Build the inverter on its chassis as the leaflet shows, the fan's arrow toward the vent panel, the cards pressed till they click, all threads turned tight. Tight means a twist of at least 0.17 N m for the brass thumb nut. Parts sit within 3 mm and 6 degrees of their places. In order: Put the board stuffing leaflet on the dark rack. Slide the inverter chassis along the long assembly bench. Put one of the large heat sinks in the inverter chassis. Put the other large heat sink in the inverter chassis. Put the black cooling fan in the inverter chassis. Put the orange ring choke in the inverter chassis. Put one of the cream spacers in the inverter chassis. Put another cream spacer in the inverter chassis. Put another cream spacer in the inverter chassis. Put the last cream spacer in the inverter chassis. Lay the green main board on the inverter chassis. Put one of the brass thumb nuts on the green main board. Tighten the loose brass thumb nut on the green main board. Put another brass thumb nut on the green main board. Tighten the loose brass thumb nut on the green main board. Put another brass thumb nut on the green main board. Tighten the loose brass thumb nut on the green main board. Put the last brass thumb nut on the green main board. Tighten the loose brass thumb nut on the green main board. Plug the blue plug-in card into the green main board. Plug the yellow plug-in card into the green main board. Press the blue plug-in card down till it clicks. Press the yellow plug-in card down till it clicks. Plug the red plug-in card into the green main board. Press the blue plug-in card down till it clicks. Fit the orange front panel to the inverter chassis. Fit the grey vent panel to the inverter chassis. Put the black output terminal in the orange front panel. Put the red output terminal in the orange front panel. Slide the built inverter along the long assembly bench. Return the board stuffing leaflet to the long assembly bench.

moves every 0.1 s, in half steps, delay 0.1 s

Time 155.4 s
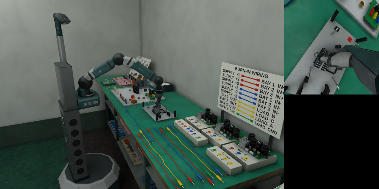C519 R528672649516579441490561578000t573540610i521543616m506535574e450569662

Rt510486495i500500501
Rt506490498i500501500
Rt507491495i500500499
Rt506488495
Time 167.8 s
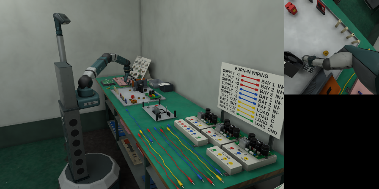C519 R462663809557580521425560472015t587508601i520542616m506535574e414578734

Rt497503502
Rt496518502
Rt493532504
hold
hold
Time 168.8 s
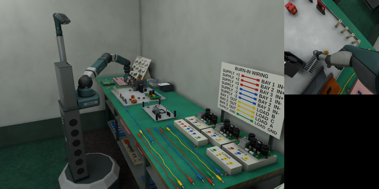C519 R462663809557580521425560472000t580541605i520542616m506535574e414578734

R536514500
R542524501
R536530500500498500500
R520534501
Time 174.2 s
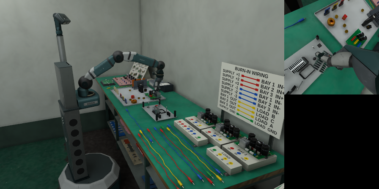C519 R533647673520581445464558572000t573544609i521544617m506535574e451571672

R542538417500526500500
R532568438500520500500
R518582467
R507576488
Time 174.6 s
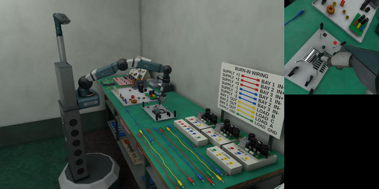C519 R540654658509581442476559577000t573544609i521544617m506535574e457583667

R500556500500500498500
R498536502
R500516502500500500500
R500504502
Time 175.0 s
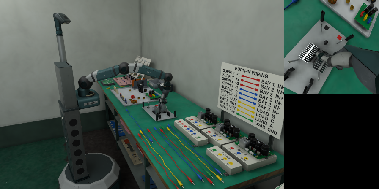C519 R541667656509581441478559578000t573544609i521544617m506535574e459588666

hold
hold
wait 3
R498502496500502498500
R498506494500502496500
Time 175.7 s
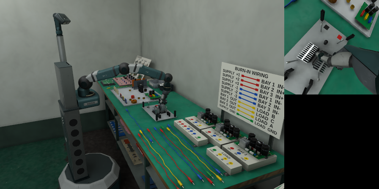C519 R541668656509581442477559578000t573544609i521544617m506535574e459588666

R498504496500502496500
hold
R500504500
R500508500
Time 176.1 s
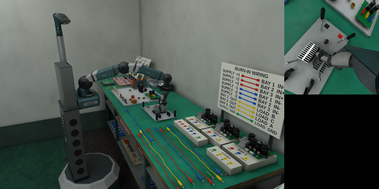C519 R540669656510580441480559578000t573544609i521544617m506535574e459586665

R500510500
R500510500
R502510502
R502508502
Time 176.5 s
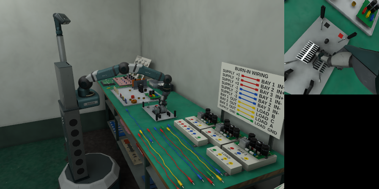C519 R540671656510580441480559578000t573544609i521544617m506535574e459587665

hold
hold
hold
hold
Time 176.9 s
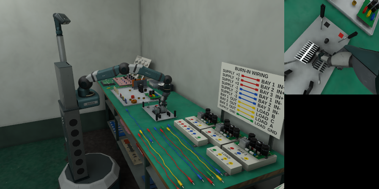C519 R541672656510580441480559578000t573545609i521543617m506535574e459588665

R500490500
R500480500
R500476498
R500480498
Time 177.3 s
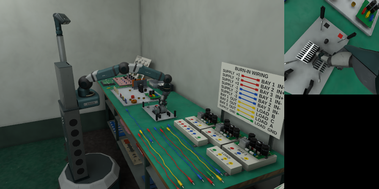C519 R541669656510580441480559578000t573545609i521543617m506535574e459587665

hold
hold
hold
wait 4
R498504500500500502500
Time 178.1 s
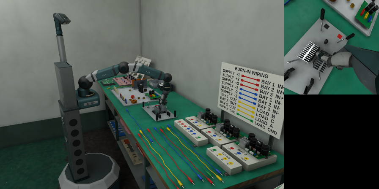C519 R541667656510580441480559578000t573545609i521543617m506535574e459586665

R498508500
R498510500
R500510500
R500510500
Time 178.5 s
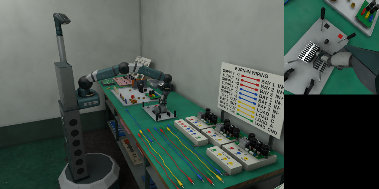C519 R540669655509580441479559578000t573545609i521543617m506535574e459587665

R500510500
R500508502
R500508502
hold
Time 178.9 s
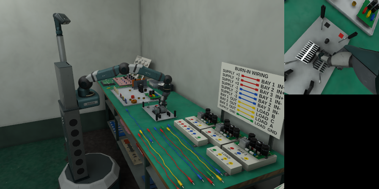C519 R540671656509580441479559578000t573545609i521543617m506535574e459588665

hold
hold
Rt511480497i500499500
Rt511483496i500499500
Rt505487500i500501500
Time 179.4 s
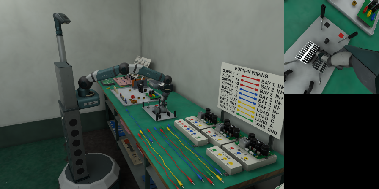C519 R540672656509580441479559578000t574543609i521543617m506535574e459589665

R500500500t506487497i500501500
Rt508487494
Rt502492498
Rt496494502
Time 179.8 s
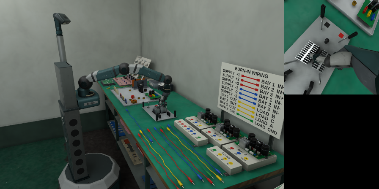C519 R540672656509580441479559578000t584524605i521543617m506535574e460589665

Rt492498505
Rt493500504
Rt496502502
Rt498503501
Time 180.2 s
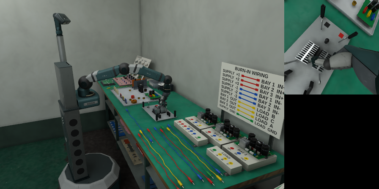C519 R540672656509580441479559578005t578519608i521543617m506535574e460589665

Rt499503500
Rt498502501
R502498500
R504496500
R504488500
R502480500
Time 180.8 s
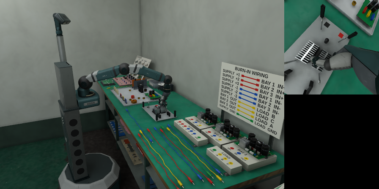C519 R541671656509580441479559578002t575522609i521543617m506535574e460589665

R500470500
R498466502
R495460512
R488456527
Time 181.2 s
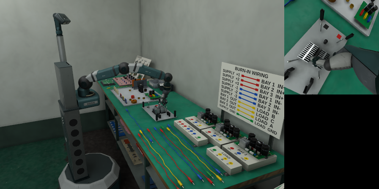C519 R541666656509580441479559578002t575522609i521543617m506535574e459587665

R474466558500498500500
R460478588500496500500
R453488601500496500500
R453490601500496498500
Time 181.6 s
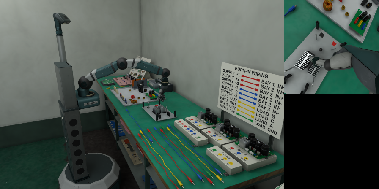C519 R536659667511580441478559577002t575522609i521543617m506535574e455577671

R453492599500494498500
R453492601500494500500
R453492601500494500500
R455492599500494500500
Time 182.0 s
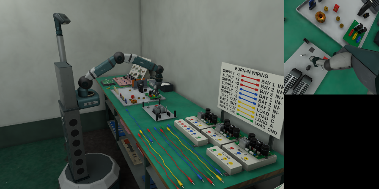C519 R526657689514580442476560576002t575522609i521543617m506535574e448568681

R453492599500494500500
R453492599500494498500
R453494601500492498500
R455492599500492498500
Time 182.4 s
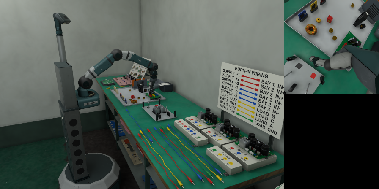C519 R517656710517580442473560575002t575522609i521543617m506535574e442564690

R453494599500494500500
R453494599500494500500
R453492601500492498500
R455492599500492498500
